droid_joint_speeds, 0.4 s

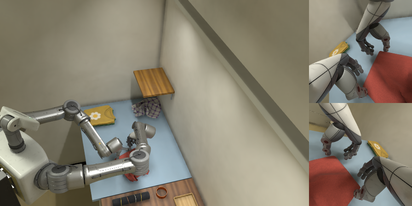R joints 75 52 -83 82 119 -54 -60, 683 -195 861, 0 -7 -100, -3 100 -7, 39, tips 14 23 134, 25 78 135, 7 78 135, -12 79 131. L joints 86 3 -91 87 64 -100 145, 567 -158 862, -5 -5 -100, -73 -68 7, 45, tips 14 -20 134, 25 -81 136, 7 -81 136, -11 -82 131. Torso joints 712. Base. Camera -293 -977 2435, 61 41 -68, 61 -79 7

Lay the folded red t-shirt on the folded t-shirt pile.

[-0.03, -0.02, 0.00, -0.02, -0.01, 0.01, -0.02, 0.63, 0.000, 0.000, 0.000, 0.000, 0.000, 0.000, 0.000, 0.000, 0.000, 0.000, 0.000, 0.000, -0.03, -0.02, -0.02, -0.03, -0.02, 0.02, 0.00, 0.57, 0.000, 0.000, 0.000, 0.000, 0.000, 0.000, 0.000, 0.000, 0.000, 0.000, 0.000, 0.000, 0.000, 0.000, 0.000, 0.000]
